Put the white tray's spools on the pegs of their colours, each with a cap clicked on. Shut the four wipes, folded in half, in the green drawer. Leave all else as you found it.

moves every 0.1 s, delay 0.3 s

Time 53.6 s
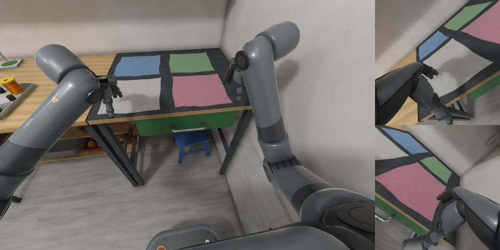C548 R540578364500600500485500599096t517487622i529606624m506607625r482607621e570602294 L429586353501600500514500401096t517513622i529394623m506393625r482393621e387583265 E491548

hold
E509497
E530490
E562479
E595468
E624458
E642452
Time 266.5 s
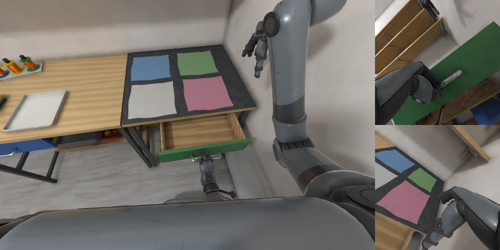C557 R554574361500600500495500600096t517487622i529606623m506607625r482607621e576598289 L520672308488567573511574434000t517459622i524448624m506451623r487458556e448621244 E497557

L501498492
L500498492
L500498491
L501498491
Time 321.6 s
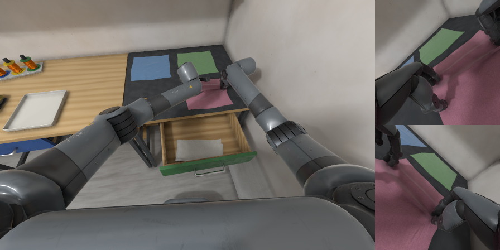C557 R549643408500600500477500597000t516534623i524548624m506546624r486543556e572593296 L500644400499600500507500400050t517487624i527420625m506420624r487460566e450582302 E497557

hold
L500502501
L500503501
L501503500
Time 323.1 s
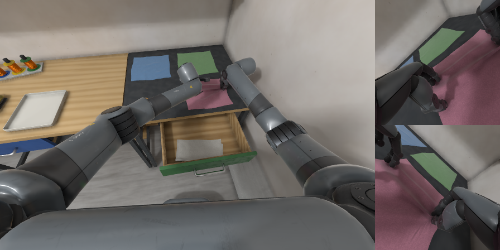C557 R549643408500600500477500597000t516534623i524548624m506546624r486543556e572593297 L499644401499600500507500400050t517487624i527420625m506420624r487460566e451582302 E497557

Lt501499500i500505500m500505500
L500503501i500505500m500505500
Li500505500m500505500
Li499506500m500505500
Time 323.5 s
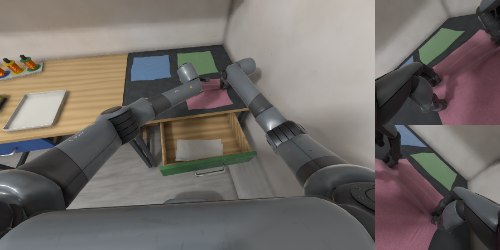C557 R549643408500600500477500597000t516534623i524548624m506546623r486543556e572593297 L500644401499600500507500400044t516485624i526425625m506424624r487460566e451582302 E497557

Lm500505500
Li499507500m500505500
Li500503499m500505500
L500503499m500505500
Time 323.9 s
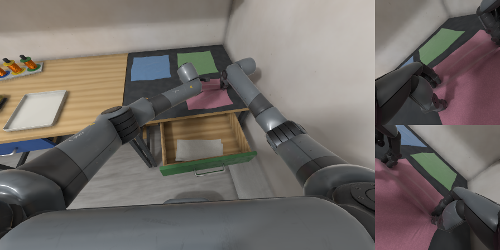C557 R549643408500600500477500597000t516534623i524548624m506546623r486543556e572593297 L500644401499600501507501400040t517486624i526428625m506430625r487460566e451582302 E497557

Lm500505500
Lm500505500
Lm500506500
Lm500506500
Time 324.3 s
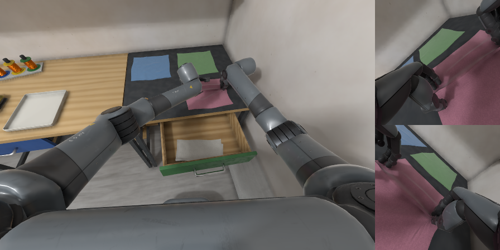C557 R549643408500600500477500597000t516534623i524548624m506546623r486543556e572593297 L500644401499600501507501400035t517485624i526431625m506436625r487460566e451582302 E497557

Lt500492499i500502500m500503498
Lt501479497i499508499m500508496r500500498
Lt502469492i499514496m500513493r500500497
Lt503468490i499515495m500513494
Lt502478492i499512496m500511496r500500497
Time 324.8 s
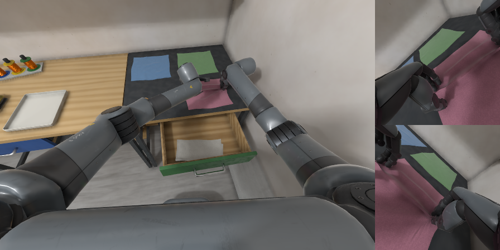C557 R549643408500600500477500597000t516534623i524548624m506546623r486543556e572593297 L500644401499600501507501400031t517484624i525432624m506440625r487460566e451582302 E497557

Li499508498m500509497r500500497
Li499508498m500509497
Lt501485494i499510497m500511496r500500497
Lt501484494i499511497m500512496
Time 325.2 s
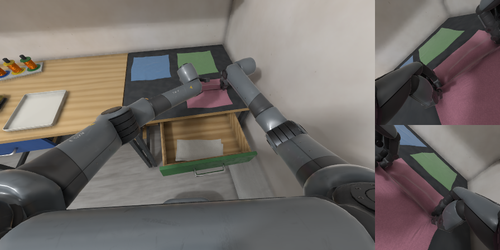C557 R549643408500600500477500597000t516534623i524548624m506546623r486543556e572593296 L500645401499600500507500400000t519459619i524444621m506449620r487460563e451582302 E497557

Lt502482493i499511496m500512495r500499497
Lt502481492i499512496m500513494
R500498501 L500498500t502480491i499513495r500499498
R500493501 L500493499t502479491m500513493r500499499
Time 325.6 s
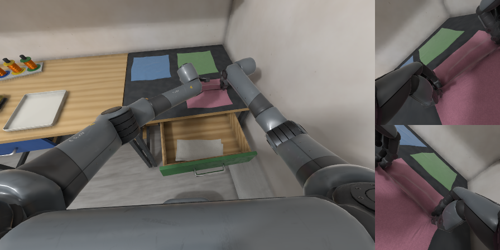C557 R549643408500600500477500597000t516534623i524548624m506546623r486543556e572593296 L500644401499600500507501400000t518460620i524445623m506452622r487460560e451582302 E497557

R500485502 L499486499i499513495m500513493r500499499
R500480502501499500500 L499480498500500499500i499514495m500513493r500499499
R500478501 L499478498t502477490r500499499
R500478501 L500479498i499514494m500513492
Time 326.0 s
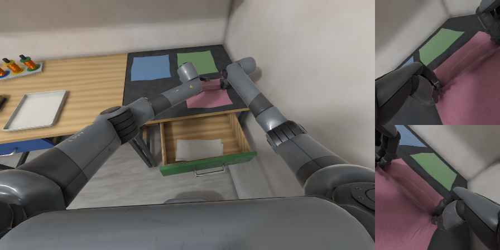C557 R549642407500600500477500597000t516534623i524548624m506546624r486543556e572593296 L500643401499600500507500400000t518461621i524446623m506453623r487459557e450582302 E497557

R501479501500499501500 L500479499499499500500t502475489i499515494
R500479500 L500479499
R500479499 L500479498500500500500
R500478499501500500500 L499479498501500500500
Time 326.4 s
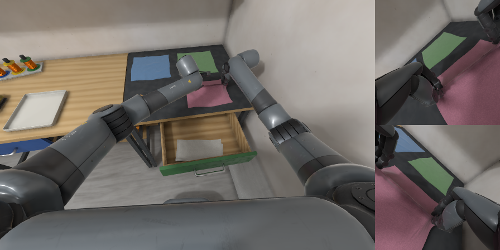C557 R549634408500600501476499597000t516534623i524548624m506546623r486543556e573592297 L500636400500600500507500400000t518462622i524447624m506454623r486457556e446581303 E497557

R501479499 L499479498501500500500t502474488
R501480499501500500500 L500479498501500500500
R501479499 L500479499501500500500i499516493e494492504
R501479498501500500500 L500479499501500501500
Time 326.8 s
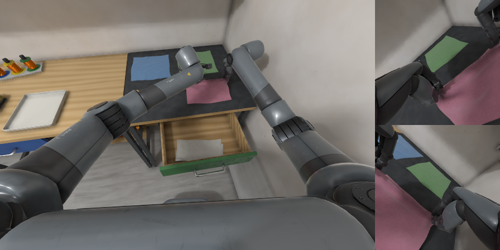C557 R549624408499600501475498597000t516534623i524548624m506546623r486543556e575590298 L500626399500600500507500400000t518461622i524447625m506454623r486457556e444579304 E497557

R500480498 L500481498
R500483498 L499483498501500500500
R500487499 L499487499
R500491500 L500491500
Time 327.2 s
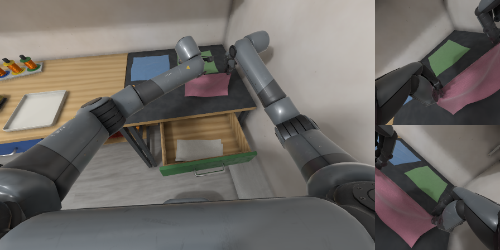C557 R549616408499600503475497597000t516534623i524548624m506546623r486543556e577588298 L500618399500600502507502400000t518461622i524447625m506454623r486457556e441576305 E497557

R501495500501500500500 L500495500
R501498500
hold
hold
